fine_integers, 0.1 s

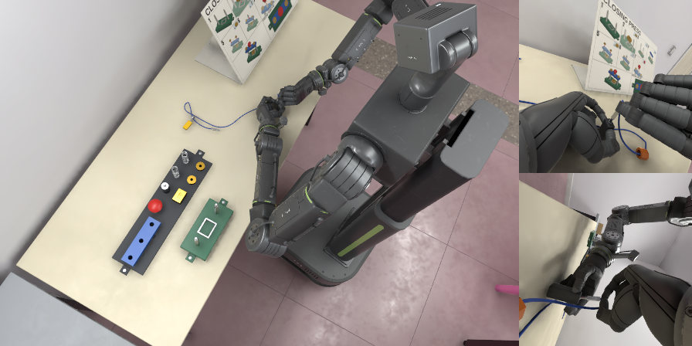R 390 -14 81, 81 49 -33, -40 87 30, 0, tips 14 33 91, 16 43 92, 6 38 53, -9 36 47, -18 35 43. L 389 -25 28, -6 -92 -40, -100 5 5, 7, tips 17 -25 91, 16 -50 92, 5 -38 52, -9 -36 47, -18 -35 43. Base. Camera 80 643 1292, 15 -32 -94, -79 -60 8
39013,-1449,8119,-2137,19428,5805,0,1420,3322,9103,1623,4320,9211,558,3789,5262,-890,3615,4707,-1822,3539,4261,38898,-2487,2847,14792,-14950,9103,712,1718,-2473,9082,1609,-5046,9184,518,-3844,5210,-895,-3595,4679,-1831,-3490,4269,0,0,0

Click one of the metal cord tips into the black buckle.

39009,-1453,7965,-2139,19424,5804,43,1604,4410,8498,1794,3318,8508,556,3791,5254,-909,3628,4694,-1782,3543,4246,38897,-2496,2799,14793,-14938,9097,0,1840,-4287,8083,1847,-3332,7995,520,-3846,5202,-914,-3616,4646,-1795,-3488,4270,2,3,-2
